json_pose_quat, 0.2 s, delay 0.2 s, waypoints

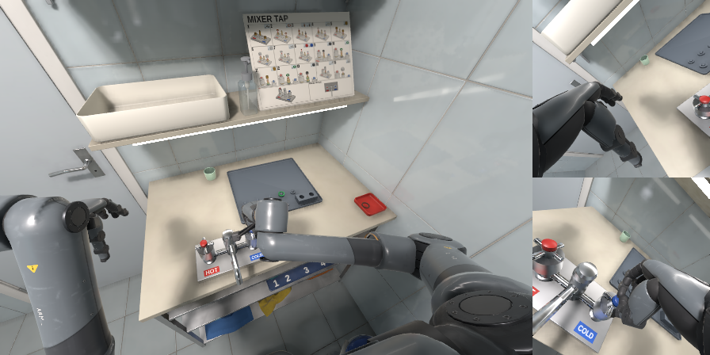R 486 -71 127, 1 1 -100, 99 15 1, 0, tips 17 40 106, 24 49 107, 6 44 72, -13 41 64. L 467 267 272, 0 0 -100, -100 0 0, 96, tips 17 13 122, 29 -106 123, 6 -107 125, -18 -107 121. Base. Camera 129 -22 681, 71 -19 -68, -26 -96 0
{"right": {"position": [0.486, -0.071, 0.127], "rotation": [0.001, 0.653, 0.758, 0.007], "gripper": 0.000, "thumb": [0.017, 0.040, 0.106], "index": [0.024, 0.049, 0.107], "middle": [0.006, 0.044, 0.072], "ring": [-0.013, 0.041, 0.064]}, "left": {"position": [0.467, 0.267, 0.272], "rotation": [0.001, 0.707, -0.707, 0.001], "gripper": 0.096, "thumb": [0.017, 0.013, 0.122], "index": [0.029, -0.106, 0.123], "middle": [0.006, -0.107, 0.125], "ring": [-0.018, -0.107, 0.121]}, "base": [0.000, 0.000, 0.000]}

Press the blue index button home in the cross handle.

{"right": {"position": [0.485, -0.072, 0.115], "rotation": [-0.001, 0.653, 0.758, 0.004], "thumb": [0.020, 0.054, 0.099], "index": [0.023, 0.036, 0.099], "middle": [0.006, 0.044, 0.067], "ring": [-0.013, 0.041, 0.059]}, "left": {"position": [0.468, 0.267, 0.272], "rotation": [0.000, 0.707, -0.707, 0.000]}, "base": [0.000, 0.000, -0.001]}
